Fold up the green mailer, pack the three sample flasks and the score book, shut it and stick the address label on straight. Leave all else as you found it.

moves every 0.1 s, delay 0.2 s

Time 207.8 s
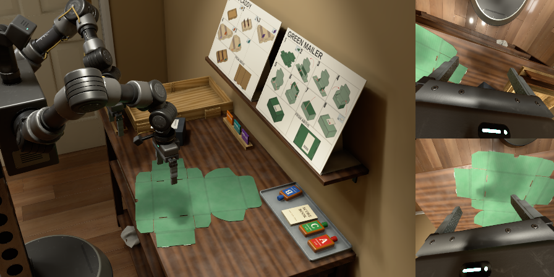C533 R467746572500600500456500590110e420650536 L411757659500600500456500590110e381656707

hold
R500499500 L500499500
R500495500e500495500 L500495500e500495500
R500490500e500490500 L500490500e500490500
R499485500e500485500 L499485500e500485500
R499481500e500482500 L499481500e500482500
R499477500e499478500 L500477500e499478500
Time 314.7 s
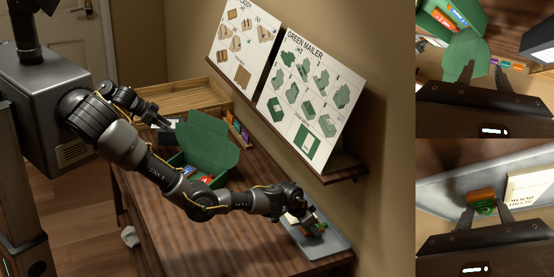C533 R590794555550585519464500593049e493730517 L464757659577564502489511599045e355744652

R500500500500500500490
R500500500
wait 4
R493490498
R483481495
R469477489
R458479484
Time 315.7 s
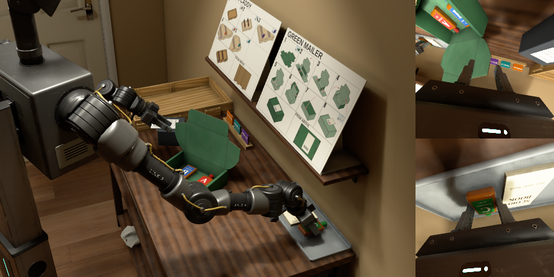C533 R588790554549585519464500593049e490733515 L465757660577564502489511599045e355744652

R451482485500499500500
R450484491500498500500
R452487506500495500500
R457489523500492500500
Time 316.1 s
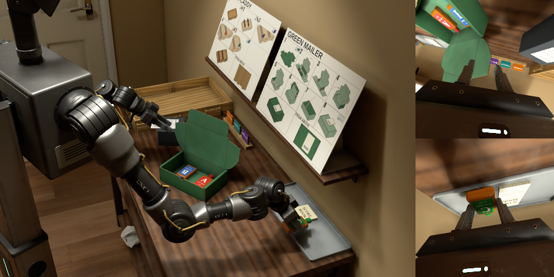C533 R569782549550585520463500593049e473744509 L464757659577564502489511599045e355744652

R461491536500489501500e479510522
R463492542500488501500e482507526
R464492544500487500500
R464492544500487500500
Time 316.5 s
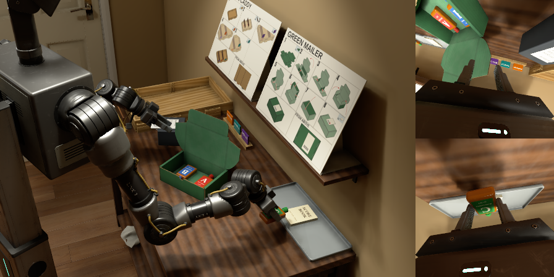C533 R552778561546585526451500587049e463749517 L465757660577564502488511599045e355744652

R464492544500488500500
R464493544500488500500
R464494543500489500500
R462495542500490501500
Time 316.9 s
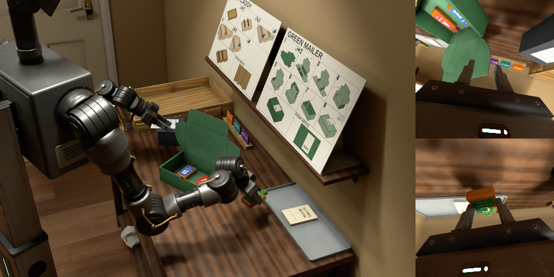C533 R536775581541585534435501576049e455750528 L464757659577564502489511599045e355744652

R460496540500492501500
R460497539500494500500
R459498537500495500500
R459500536501496500500
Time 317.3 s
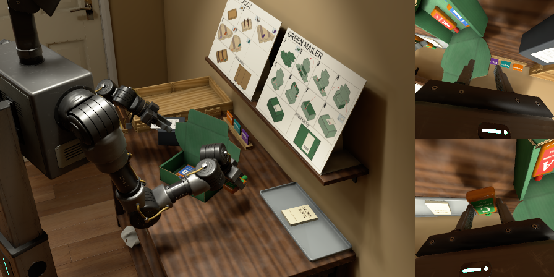C533 R522773595537585537428501569049e449751533 L464757660577564502489511599045e355744652

R458501536501497500500
R457502535501497500500
R457501535501497501500
R457501535500497501500
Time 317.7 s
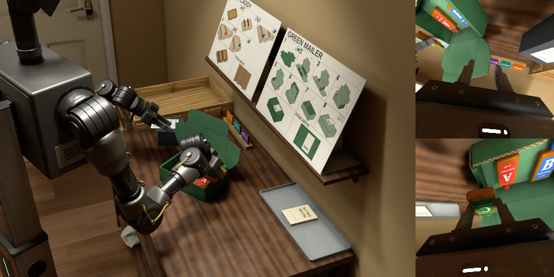C533 R505774610536585539425501566049e452752527 L465757659577564502489511599045e355744652

R457501535500497500500
R458502534500497500500
R462508533501497501500
R467516530
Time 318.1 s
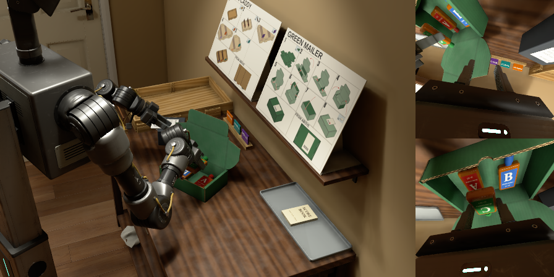C533 R487774624534585541422501563049e460749530 L464757660577564502488511599045e355744652

R481526519500499500500e528486509
R494531508500499500500e527487503
R502527501e518492498
R502520499
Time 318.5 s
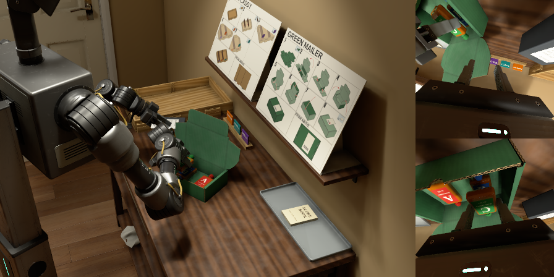C533 R478784633533585541421501561049e470743534 L464757660577564502488511599045e355744652

R500510499
R500503499
hold
hold
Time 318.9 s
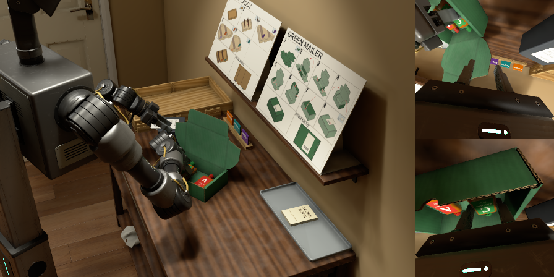C533 R478789632533585542421500561049e472742534 L464757659577564502489511599045e355744652

hold
R501500500500500500510
R500500500500500500506
hold
R500500500
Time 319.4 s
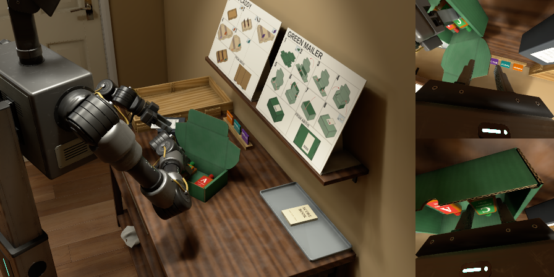C533 R478789632533585542421500561055e472742534 L464757659577564502489511599045e355744652

R499491499
R498475498
R503464493
R514463484500502500500
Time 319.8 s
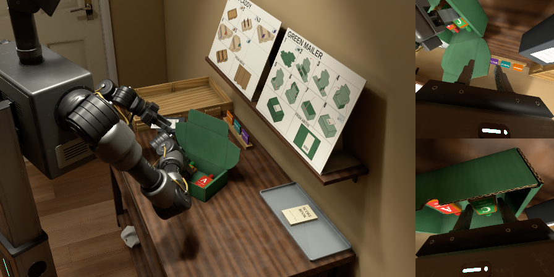C533 R478784632532585542421500561055e470744533 L465757660577564502489511599045e355744652

R527473474500503500500
R538486467500504499500
R544496464499504499529
R546499463499504500500
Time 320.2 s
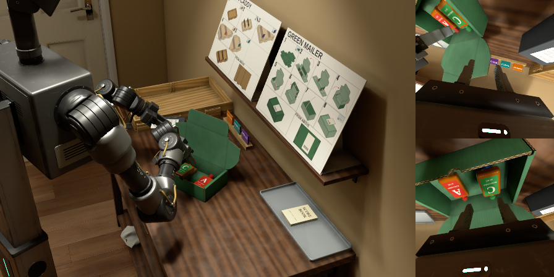C533 R485774625533585542422500563055e458749530 L464757660577564502489511599045e355744652

R544499463500504500500
R544499463500504499500
R545498463500504499500
R546498462500505500500
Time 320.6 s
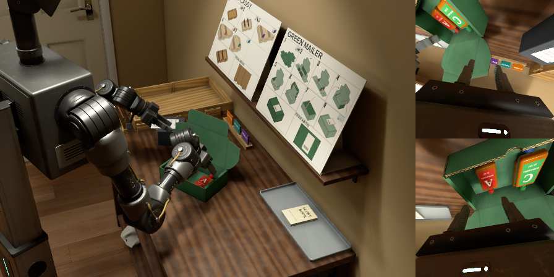C533 R503773610535585540426500567084e449752528 L465757659577564502489511599045e355744652

R546499462499505500500
R545500463499505500500e513496509
R545502464500507499500e522496496
R546504463500510499500e528497481
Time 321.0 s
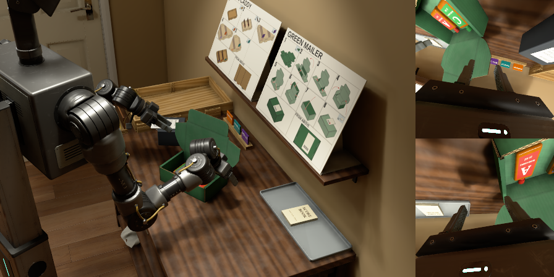C533 R524773593538585537430500572084e448751534 L464757660577564502489511599045e355744652

R546509463500513500500e531497467
R547511464500515500500
R544515466500517500500
R541518468500519500500
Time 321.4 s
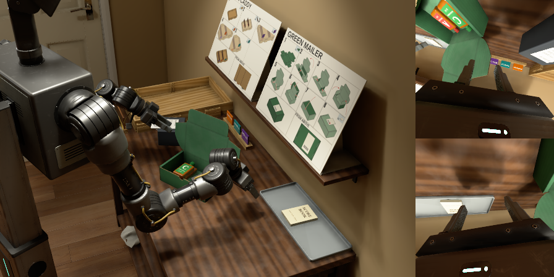C533 R541776580543585531441500581084e460750523 L465757659577564502489511599045e355744652

R536518472500519499500
R529515478500516499500
R517509487500510499500
R507504494
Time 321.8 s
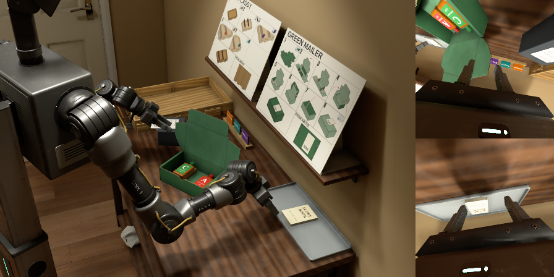C533 R558783567550585518465500594084e470746511 L465757659577564502489511599045e355744652

hold
hold
hold
R514502505
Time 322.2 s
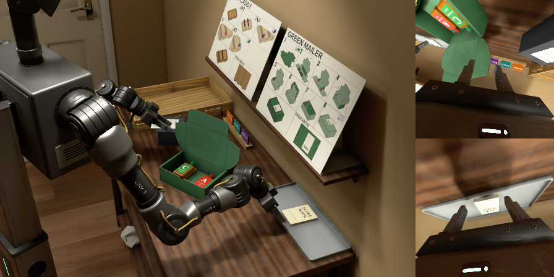C533 R560784565551584516469500595084e471745510 L464757659577564502489511599045e355744652

R529505510
R541506514
R543509514
R536511512
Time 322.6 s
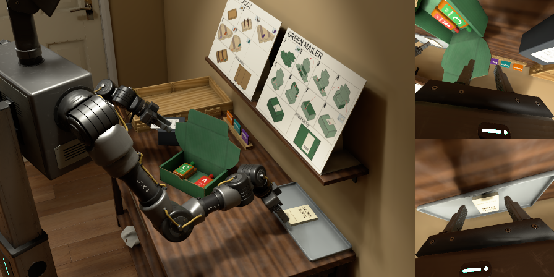C533 R567785568551584516469500595084e480740514 L464757659577564502489511599045e355744652

R524514508
R515515505
R509515503500500500500
R504510501
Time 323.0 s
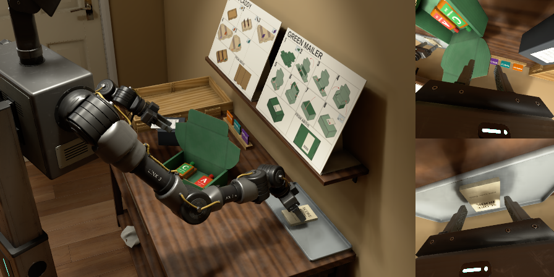C533 R580791572551585516469500595084e489733522 L465757660577564502488511599045e355744652

hold
R500500500
R500500500500500500460
R500500500500500500460
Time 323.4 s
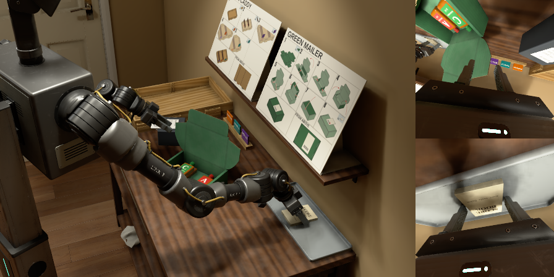C533 R582794573551585516469500595084e490732523 L465757659577564502489511599045e355744652

R500500500500500500460
R499500500500500500460
R499500500500500500490
R500500500500500500490
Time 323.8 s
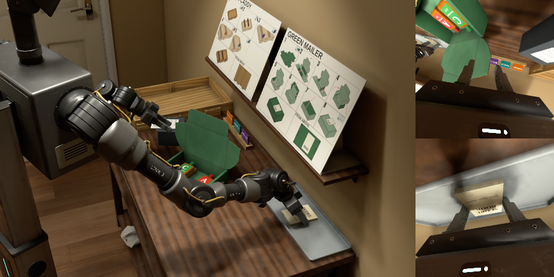C533 R582794573551585516469500595074e490732523 L465757659577564502489511599045e355744652

R500500500500500500490
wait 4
R492490497
R483480494
R469476489
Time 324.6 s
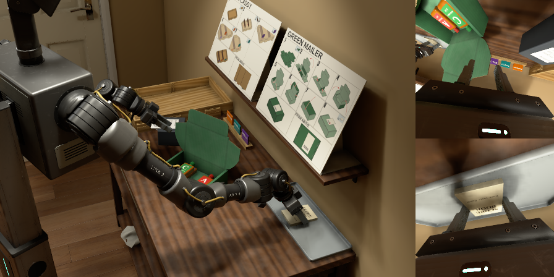C533 R581793572550585516469500595074e489733522 L465757660577564502489511599045e355744652

R457478486
R449481488500498500500
R447483494500496500500
R450486509500490500500
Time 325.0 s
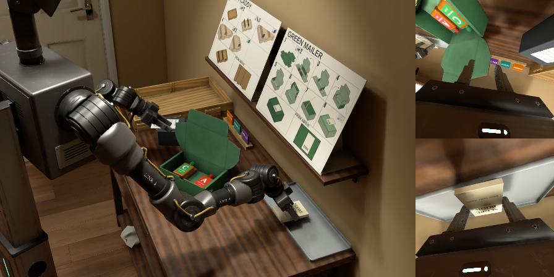C533 R565784568551584517468500595074e476743513 L465757659577564502489511599045e355744652

R452487524500485501500e469514514
R455488534499481501500e474510526
R457488538499480500500e473509535
R457490539500482500500e472507538
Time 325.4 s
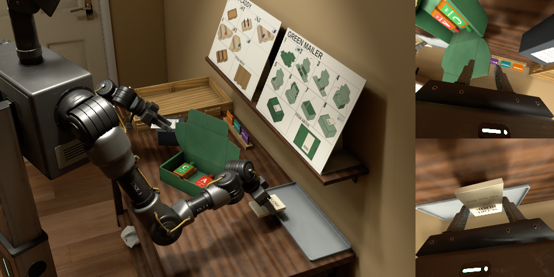C533 R548779573548585524454500589074e463749516 L464757659577564502489511599045e355744652

R457491540500483500500e473505537
R457493539500486500500e477502529
R456495540500488501500e480502520
R457498539500491501500e487502506
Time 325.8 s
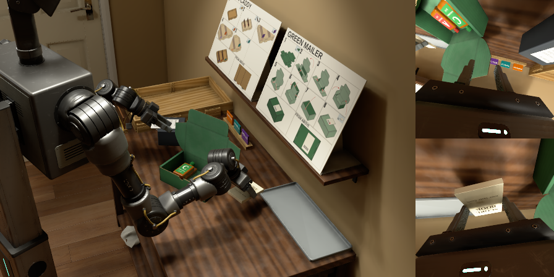C533 R528774591540585536432501573074e452751530 L464757659577564502489511599045e355744652

R457500539501493500500e496501496
R458501538501494500500e504501492
R459502538500495500500
R461508537500496501500
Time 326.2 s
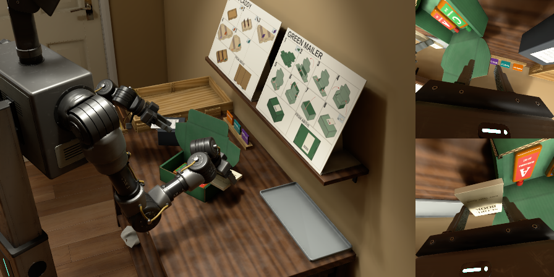C533 R513774604536585539425501566074e450752529 L464757659577564502489511599045e355744652

R465516534501496501500
R478526523
R493533509
R501530501500499500500
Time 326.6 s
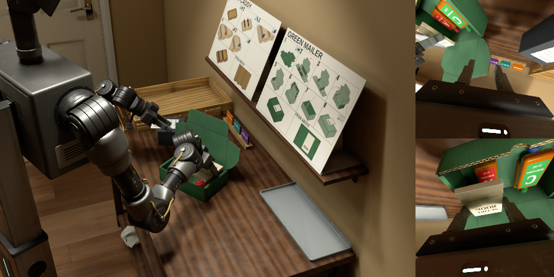C533 R498778619533585541421501562074e461749525 L464757660577564502489511599045e355744652

R502521499
R501510499
R500504499
hold
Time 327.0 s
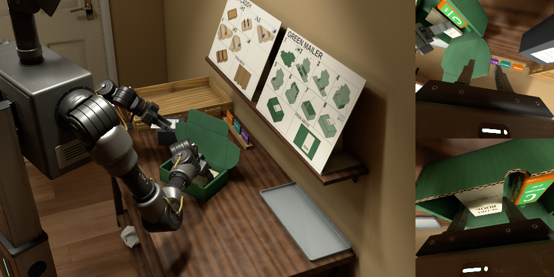C533 R497789620533585542421501561074e467747521 L465757659577564502489511599045e355744652

hold
hold
R500500500500500500510
R500500500500500500507
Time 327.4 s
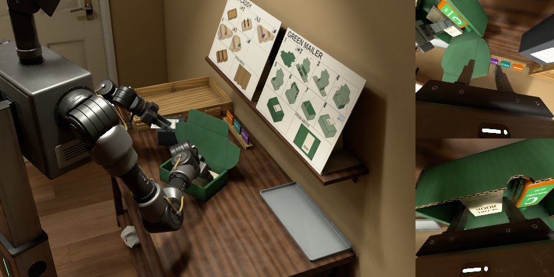C533 R497789620533585542421501561074e467747521 L465757659577564502489511599045e355744652

hold
hold
R499491500
R498474499
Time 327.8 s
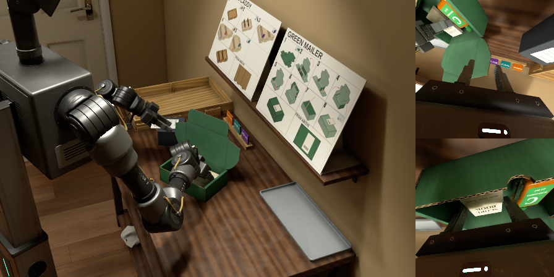C533 R497789620533585542421501561081e467747521 L464757659577564502489511599045e355744652

R498470498e485505511
R499482499e502498508
Re519492503
R502500500e527488501
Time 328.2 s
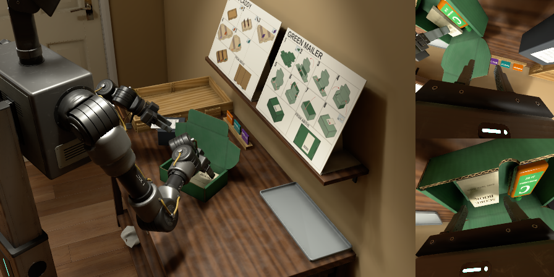C533 R496780619533585542421500561081e463748524 L464757659577564502489511599045e355744652

Re528486501
Re529484502
Re529482503
Re531480504
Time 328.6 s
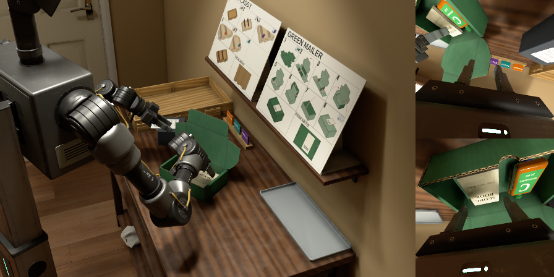C533 R497780619533584542421501561081e475742524 L465757659577564502489511599045e355744652

R501499499500500501464e531478504
R507487493501497501500e525482498
R514470485503493501500e519485490
R525467476505489500500
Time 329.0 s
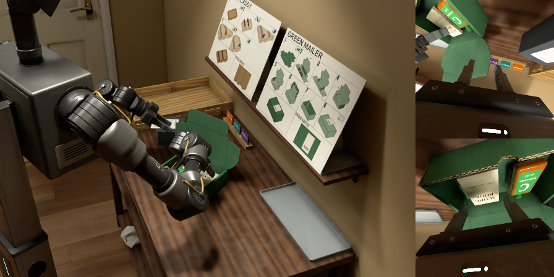C533 R498778618532584543420500560074e487734525 L465757660577564502489511599045e355744652

R534473469506486500500
R539480466507484500500
R539480467508483500500
R537481472509482500500
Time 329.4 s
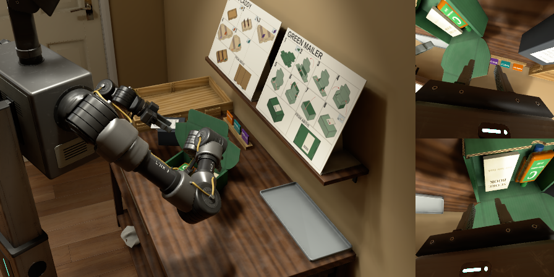C533 R510767607523581554411496545045e496727508 L464757659577564502489511599045e355744652

R534482479509482500500
R527485492509481499500
R518489507509481499500
R511493520509482500500
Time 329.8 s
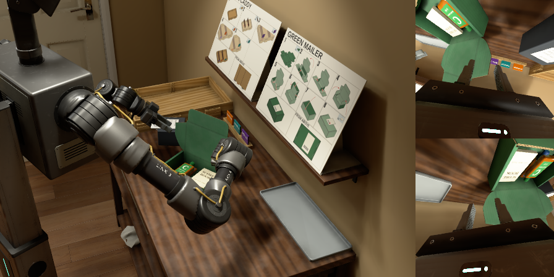C533 R524760598508573568402492519045e500718493 L464757659577564502489511599045e355744652

R507494528509482500500
R503496528507484500500
R502497523506487500500
R501498514504492500500
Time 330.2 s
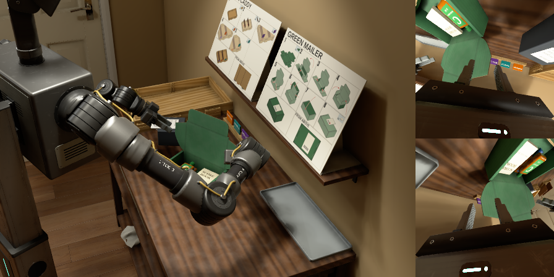C533 R527758609488564576401492491045e504716502 L465757660577564502488511599045e355744652

hold
hold
hold
hold
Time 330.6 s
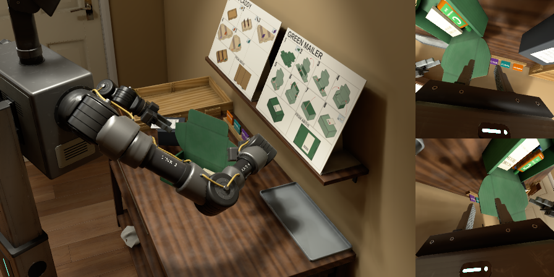C533 R527757611484562577401492486045e505715506 L465757659577564502489511599045e355744652

R498507508499501500500 L509507501
R496514515 L517514501501500499500
R495518519499501500500 L521518500502500499500
R496517517499502500480 L519517500502499499480
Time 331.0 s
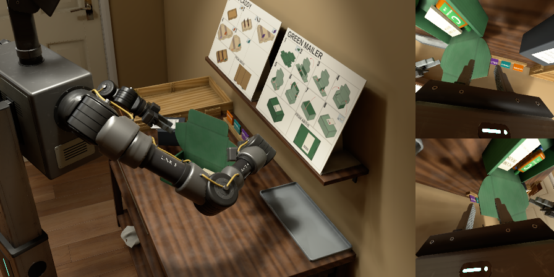C533 R526761615485562577401492487045e505716509 L469761660577563502489510599045e357744651

R494510508500504500500 L510510496502496499500
R491503497500507499478 L499503491501493500474
R488498490500507499500 L493498487501493500500
R487498491500505499490 L494497484500495500486
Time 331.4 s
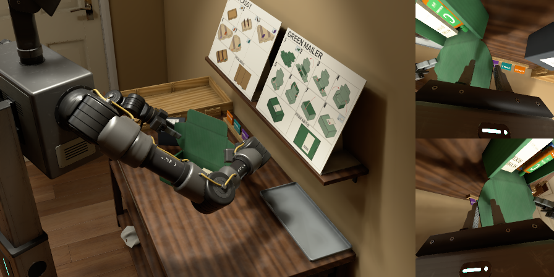C533 R525764618489563577401492492020e502720511 L472765659577563508484508598028e357746646

R487498495500503500494 L498498486500496500500
R489499497499503500500 L500499488500497500500
R492499499 L500499492
L500499495
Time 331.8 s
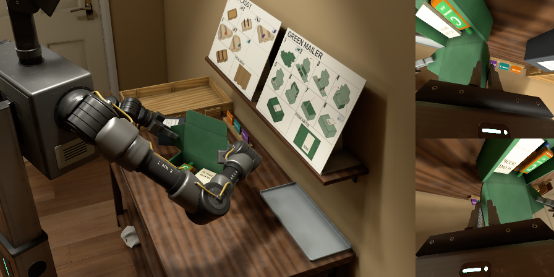C533 R519764615494564577400493499013e499723505 L471764653577563513477508597014e355749641

hold
R499499500501500500487 L500499499500500500486
R499500500 L500500499
R498500499500500500500
